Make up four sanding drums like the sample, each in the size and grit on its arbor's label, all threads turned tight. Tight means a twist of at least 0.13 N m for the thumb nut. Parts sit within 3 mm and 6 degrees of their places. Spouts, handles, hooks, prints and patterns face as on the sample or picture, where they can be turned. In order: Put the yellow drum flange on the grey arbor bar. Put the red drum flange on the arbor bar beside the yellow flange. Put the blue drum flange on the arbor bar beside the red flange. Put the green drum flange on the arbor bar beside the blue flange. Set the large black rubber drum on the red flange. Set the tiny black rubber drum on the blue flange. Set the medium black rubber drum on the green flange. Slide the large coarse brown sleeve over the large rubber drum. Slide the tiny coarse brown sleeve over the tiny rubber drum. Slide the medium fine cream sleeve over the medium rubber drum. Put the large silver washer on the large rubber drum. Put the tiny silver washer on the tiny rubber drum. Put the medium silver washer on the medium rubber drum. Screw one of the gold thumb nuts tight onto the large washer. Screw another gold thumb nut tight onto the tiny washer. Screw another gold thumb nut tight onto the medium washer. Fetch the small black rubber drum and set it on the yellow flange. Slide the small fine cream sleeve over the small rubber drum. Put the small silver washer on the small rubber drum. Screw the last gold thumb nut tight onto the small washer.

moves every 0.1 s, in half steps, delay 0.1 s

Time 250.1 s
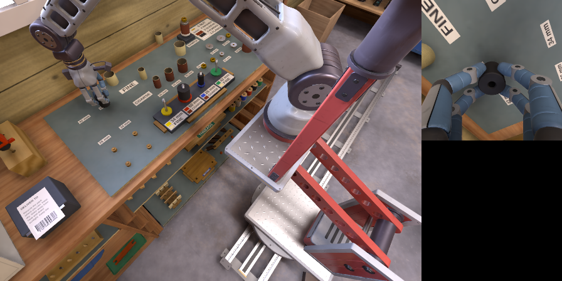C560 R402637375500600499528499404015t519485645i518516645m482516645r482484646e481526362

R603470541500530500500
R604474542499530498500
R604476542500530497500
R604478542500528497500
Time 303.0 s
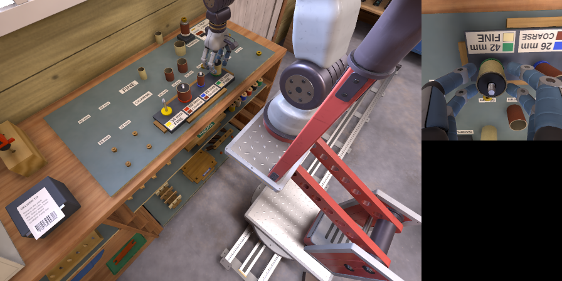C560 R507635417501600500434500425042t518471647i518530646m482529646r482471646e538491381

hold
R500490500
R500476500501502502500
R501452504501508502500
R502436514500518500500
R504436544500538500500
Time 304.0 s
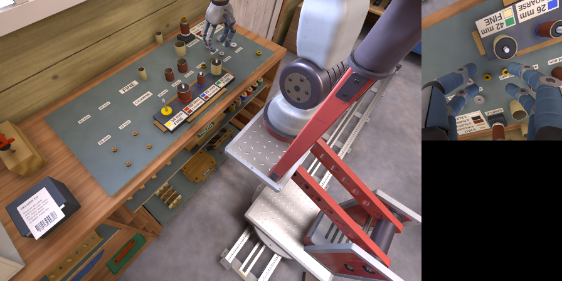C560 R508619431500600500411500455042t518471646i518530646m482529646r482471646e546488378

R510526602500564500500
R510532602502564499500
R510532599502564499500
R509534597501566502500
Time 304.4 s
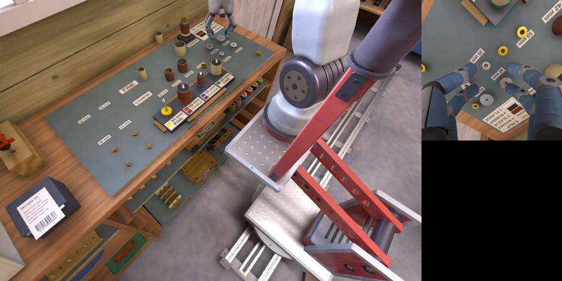C560 R510624452501600499400501501042t518471646i518530646m482529646r482471646e542495394

R509534597501564502500
R508534590503558500500
R508532580503552500500
R505528561501542502500
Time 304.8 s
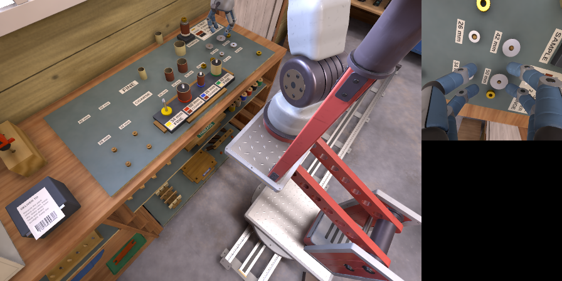C560 R512631473500600499411501546042t518471646i518530646m482529646r482471646e540505409

R504524544500532500500
R502516524502518499500
R501512510
hold
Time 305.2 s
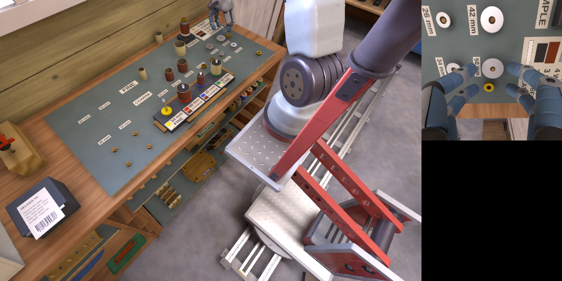C560 R513637483500600499425501566042t518471646i518530646m482529646r482471646e539512417

R500502500
hold
hold
R498510501
R498522501
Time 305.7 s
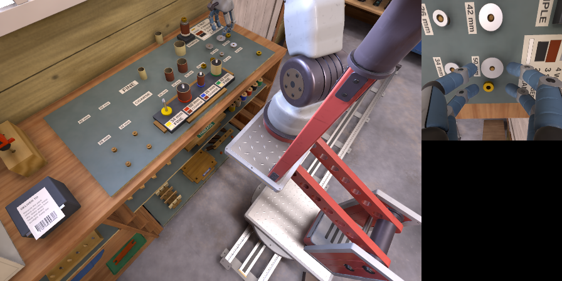C560 R513637483500600500425501566042t518471646i518530646m482529646r482471646e539512418

R498534501
R500534500
R500534500
R500526500
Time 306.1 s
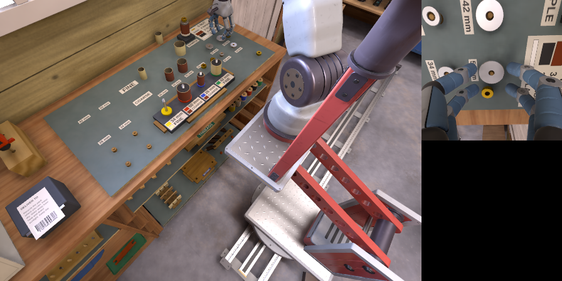C560 R513643483500600500425501566042t518471646i518530646m482529646r482471646e538515420

R500518500
R500510500
R500506500
hold
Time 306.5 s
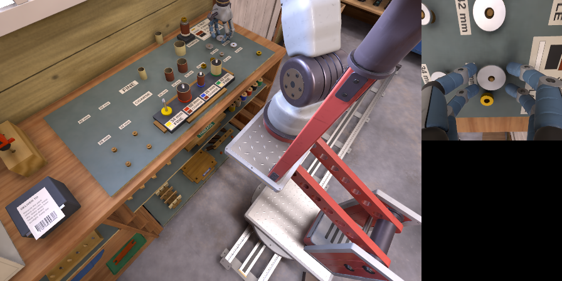C560 R513647483500600500425501566042t518471646i518530646m482529646r482471646e537517422

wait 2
Rt500503500i500497500m500497500r500503500
Rt500507500i500494500m500493500r500506500
Rt500510500i500491500m500490500r500509500
Rt500505500i500490500m500495500r500504500
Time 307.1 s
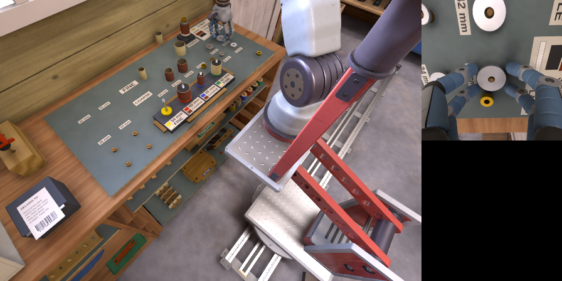C560 R513648483500600500425500566037t518474646i518527646m482527646r482474646e537517422

Rt500505500i500496500m500495500r500504500
Rt500499500m500501500r500504500
Rt500506498i500495498m500492498r500507498
Rt500511496i500487495m500484494r500514495
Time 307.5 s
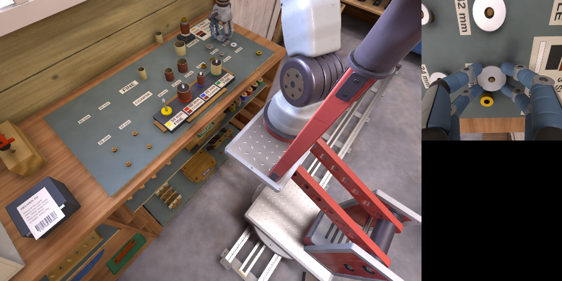C560 R513648483500600500425500566026t518480647i518521646m482522647r482479647e537517422

Rt500513495i500484494m500481493r500515494
Rt500509497i500488496m500486495r500512496
R500496500
R500488500
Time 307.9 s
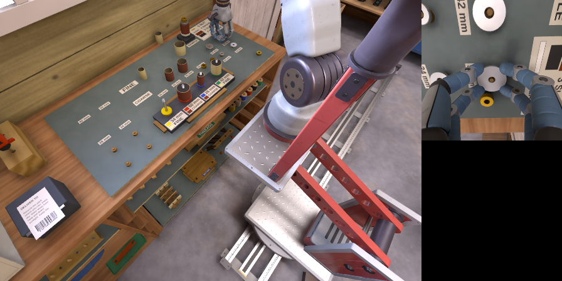C560 R513648483500600500425500566021t519482646i518519645m482520646r482481646e537517422

R500478500
R500468500
R498460491
R492456475500496500500
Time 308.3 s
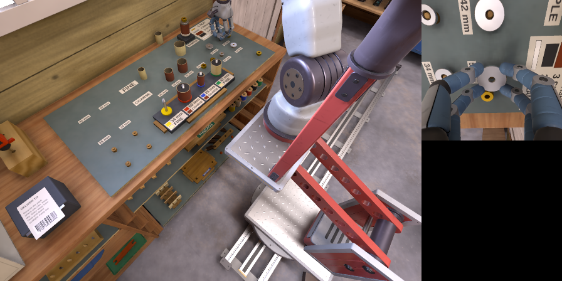C560 R513643483500600500425500566022t519482646i518519645m482520646r482481646e538515420

R483458452500486500500
R472462427500470500500
R466470408500458500500
R464476402498454501500
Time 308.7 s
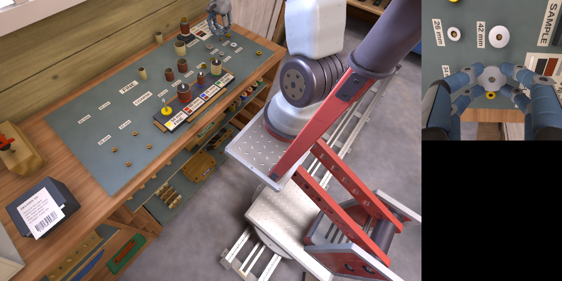C560 R510635474500600500418500557022t519482646i518519645m482520646r482481646e538507411

R465480401497454500500
R465480401499456498500i500488496r500513496
R464482399500456500500i500489497m500488496r500512496
R463482401498454501500
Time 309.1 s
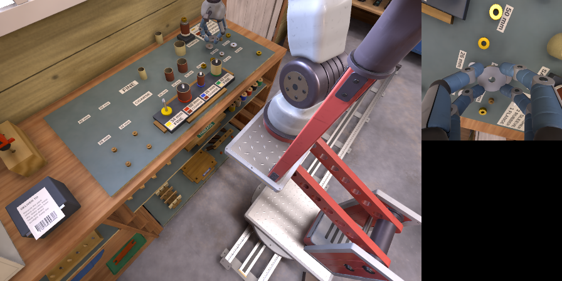C560 R502630453501600500404501527022t519482646i518519645m482520646r482481646e536499398

R464484402497454500500i500488496m500487495r500513495
R465482401499456498500
R464482399500456500500m501487496
R463482401498454501500m501488496r501511496
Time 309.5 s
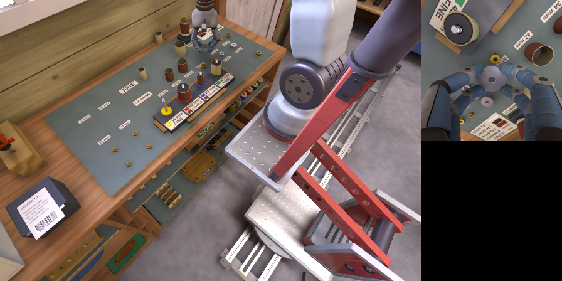C560 R494626431501600500400501494022t519482646i518519646m482520646r482481646e535493384

R464484402498454501500t499509496i501487495m501486495r501513495
R465484401497454500500t499511496i501485494m501484494r501515494
R464484399497456500500t499512495i501483493m501482493r501517493
R463486401498456501500t499512496i501483494r501517494
